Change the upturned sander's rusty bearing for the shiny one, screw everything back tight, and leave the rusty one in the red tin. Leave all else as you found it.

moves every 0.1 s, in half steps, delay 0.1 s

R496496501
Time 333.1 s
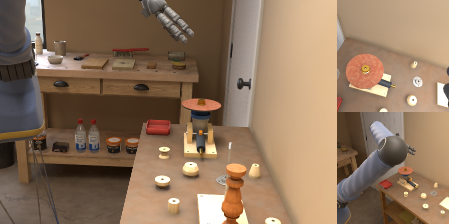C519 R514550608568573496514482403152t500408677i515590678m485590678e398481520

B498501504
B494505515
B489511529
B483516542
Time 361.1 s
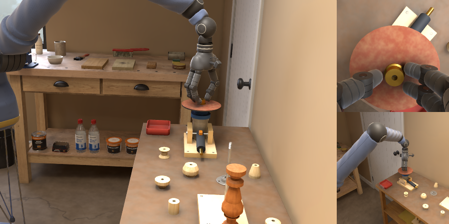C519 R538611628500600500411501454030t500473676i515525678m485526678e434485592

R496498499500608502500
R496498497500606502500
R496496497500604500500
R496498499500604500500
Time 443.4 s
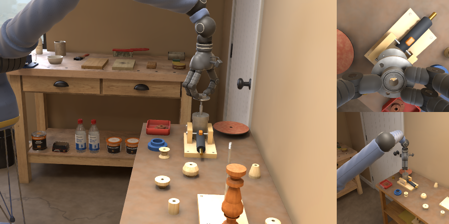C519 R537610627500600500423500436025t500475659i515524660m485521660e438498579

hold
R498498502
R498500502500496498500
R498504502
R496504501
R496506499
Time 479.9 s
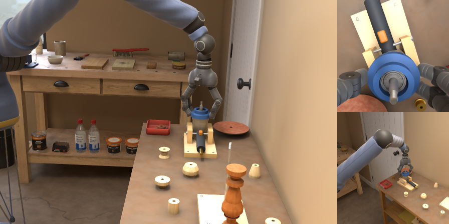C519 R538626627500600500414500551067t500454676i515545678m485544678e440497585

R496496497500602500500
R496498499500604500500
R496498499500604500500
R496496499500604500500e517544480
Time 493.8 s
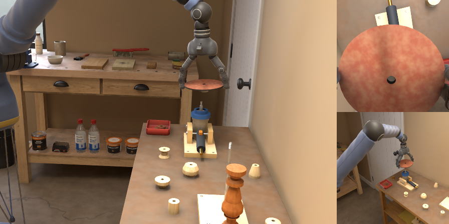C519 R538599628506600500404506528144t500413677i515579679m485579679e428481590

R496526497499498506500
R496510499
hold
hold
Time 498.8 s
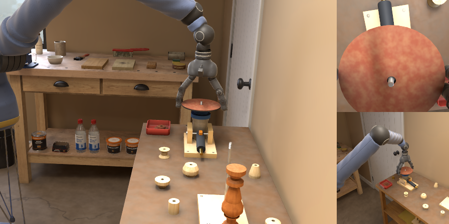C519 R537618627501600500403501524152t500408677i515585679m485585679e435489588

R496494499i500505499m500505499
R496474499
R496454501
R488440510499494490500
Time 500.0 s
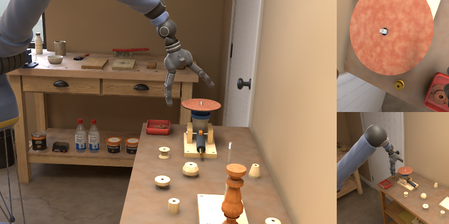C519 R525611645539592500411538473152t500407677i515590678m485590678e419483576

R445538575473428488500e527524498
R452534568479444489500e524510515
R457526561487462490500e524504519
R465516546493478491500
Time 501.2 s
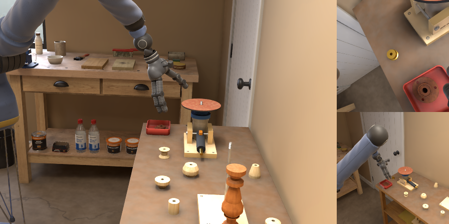C519 R512623666549587506446535423152t500410677i515588678m485588678e426486581

R538524505498500514500t500510499i500489499m500490499
R539522508498500518500t500507499i500489499m500490499
R539518508497500520500t500506500i500489500m500489500
R536516505499500522500t500506500i500488500m500488500
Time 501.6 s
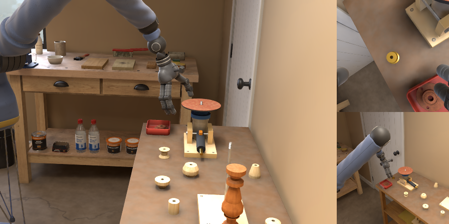C519 R520629667538592504442527423126t500424676i515572678m485573678e434490585

R532516504499500522500t500507500i500487500m500488500
R530520504497500522500t500507500i500488500m500488500
R527522506497500522500t500508500i500488500m500488500
R523524505497500522500t500508500i500487500m500488500
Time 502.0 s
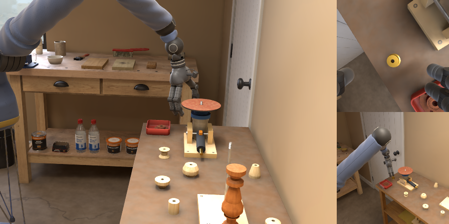C519 R527634668521598502438515423104t500432677i515558678m485559678e442494593

R520526503497500520500t500509500i500488500m500488500
R518530502498498516500t500509500i500488500m500488500
R514536502498500514500t500510500i500488500m500488500
R508536501500500512500t500510500i500488500m500488500
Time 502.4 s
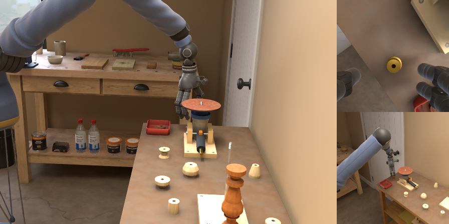C519 R532641669507600500437505422080t500442677i515544678m485545678e450499602

R504536501501500510500t500510500i500489500m500488500
R500532500499500506500t500512500i500495500m500495500
R498528500499500504500t500512500i500496500m500495500
R496522499t500512500
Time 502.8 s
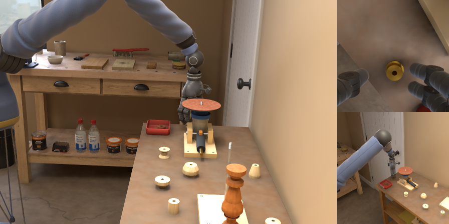C519 R533649669500600500437500423056t500455677i515533678m485534678e456504607

R496520499t500501500m500498500
R498514500t500504499i500495499m500494499
R498510500t500502500i500500501m500499500
Rt500508499i500496499m500496499
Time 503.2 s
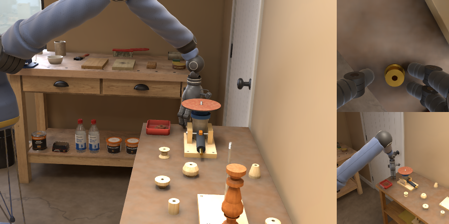C519 R533654669499600500437500423046t500461676i515530678m485530678e458507608

Rt500502500i500502500m500502500
Rt500503500i500499500m500499500
Ri500502501m500502501
Rt500503500i500497500m500497500
Rt500504500i500495500m500496500
Rt500504500m500495500
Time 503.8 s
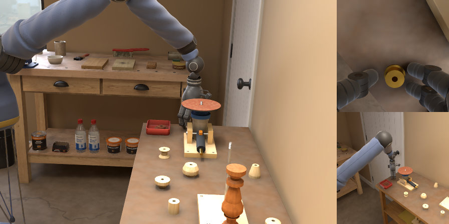C519 R533654669500600500437500423041t500467676i515530678m485530678e459507608

Rt500504500i500495500m500496500
Rt500504500i500495500m500496500
Rt500504500i500495500m500495500
Rt500504500i500495500
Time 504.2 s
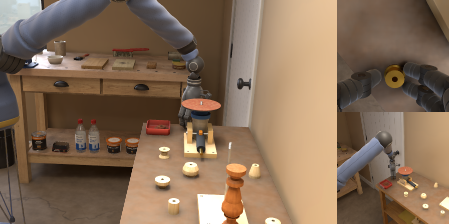C519 R533654669500600500437500423030t500472676i515524678m485525678e459507608

Rt500504500i500495500m500496500
Rt500504500i500495500m500495500
Rt500504500i500495500
Rt500499500i500499500m500495500
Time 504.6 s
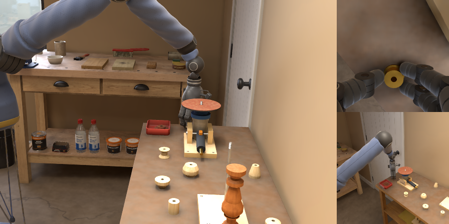C519 R533654669500600500437500423021t500476676i515519678m485521678e459507608

Rt500503499i500497499m500498499
Rt500508497i500494498m500495498
Rt500511496i500493497m500495497
R496492499t500508497i500495498m500496498
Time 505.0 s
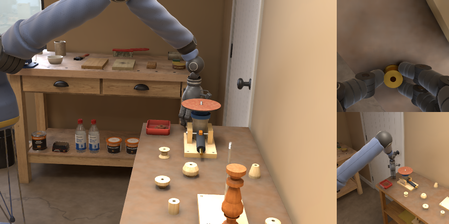C519 R533654669500600500437500423018t500477676i515517678m485518678e459507608

R496474499t500508498i500494498m500495499
R496450499t500508498m500494499
R498422500i500493498m500494498
R498404500t500509497m500493497
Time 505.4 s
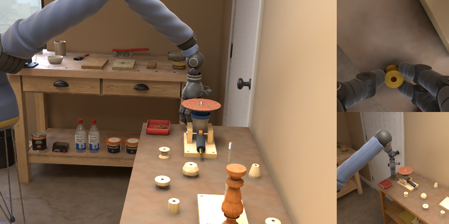C519 R533648669500600500437500423017t500478676i515517678m485519678e457505607

R498394502t500510497i500491497m500492497
R496394499498498498500t500511496m500492497
R497402494500490488500
R496412483501480478500
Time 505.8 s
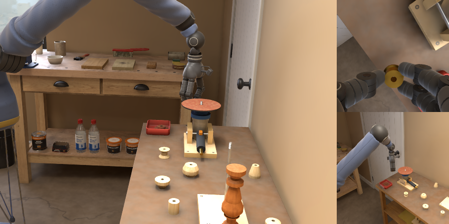C519 R533626669502600500438501422017t500478676i515517678m485518678e449494607

R494426469498468471500
R496436457495460467500
R497446447488444468500
R501450436480428471500
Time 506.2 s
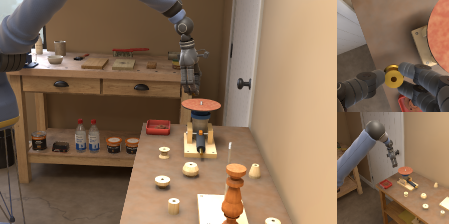C519 R533612662523597502462511408017t500478676i515517678m485518678e435484597

R504456428474420484500
R505460424470420498500e458462514
R507468422472424514500e479468533
R509474422478430525500
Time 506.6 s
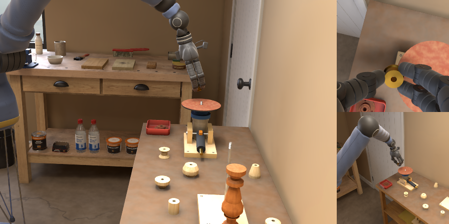C519 R534603646530595500520494402017t500478676i515517678m485518678e421474593

R510484429486444530500e528508528
R509494437492460531500e545524523
R505506450496472528500
R503516462499480522500
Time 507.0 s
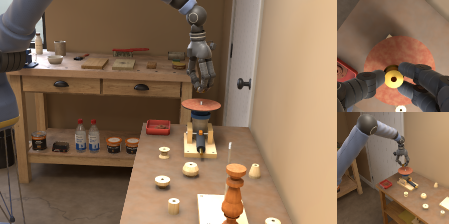C519 R537602631508600500556495417017t500478676i515517678m485518678e423473599

R499522480498488514500
R497522492
R496514497
R496502499
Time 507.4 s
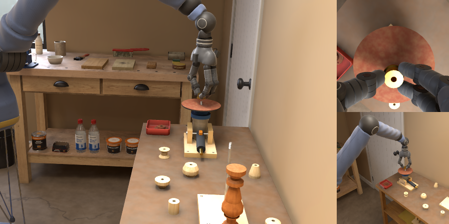C519 R537607627500600499563500422017t500478676i515517678m485518678e429476604

hold
hold
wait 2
R498498500
R498500502498498498500
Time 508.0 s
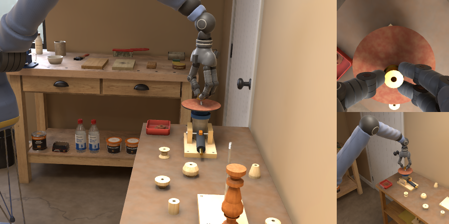C519 R537607628500600499562500422017t500478676i515517678m485518678e429476604

R500504502499492496500
R498504502499480496500
R496506499500470498500
R496504499500468500500
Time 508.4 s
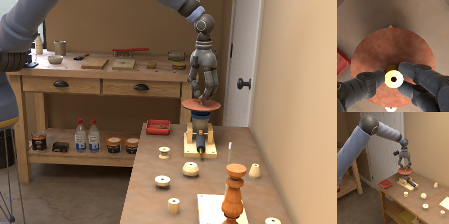C519 R537609628502600499568498427017t500478676i515517678m485518678e429476604

R496504499500468500500
R496504499500466498500
R496506499500466498500e507488549
R496506499500468500500e505476592
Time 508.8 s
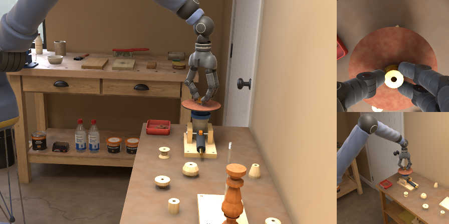C519 R537611628502600499584498446016t500479676i515517678m485518678e429474607

R494502501500474500500e508482588
R494498501500486500500
hold
Rt500509497i500489496m500490497
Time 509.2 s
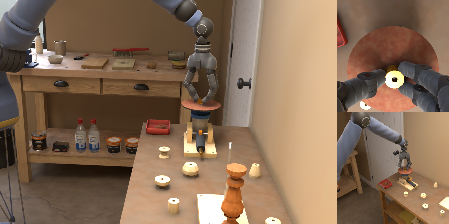C519 R537612628502600499592497462016t500480676i515518678m485519678e428469623

hold
R496498499502520500500t500513494i500486494m500487495
R498498502502562500500t500517493i500483493m500485494
R498498500504596501500m500484494
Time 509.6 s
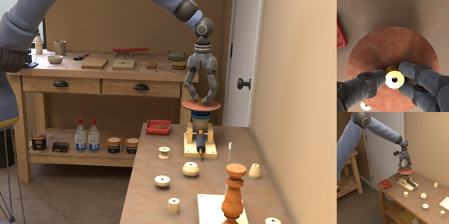C519 R537612628502600499590498457016t500480676i515517678m485519678e428469622

R498498500504610503500
R498498500504612503500
R498498500502612502500
R498498500502610502500
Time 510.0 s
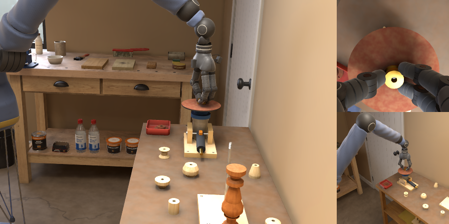C519 R538612628501600500536499407016t500480676i515517678m485519678e430474610

R498498500502610502500
R498500500502610500500
R496500499502610500500
R496498499502610500500
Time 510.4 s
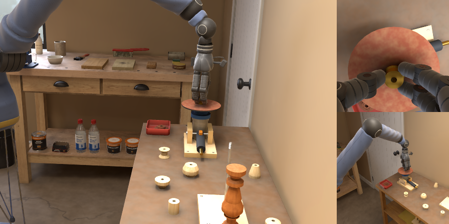C519 R538612628500600500457500410016t500479676i515517678m485518678e432481599

R496498499502610500500
R496498499502608500500
R496498499502606500500
R498498500502604500500
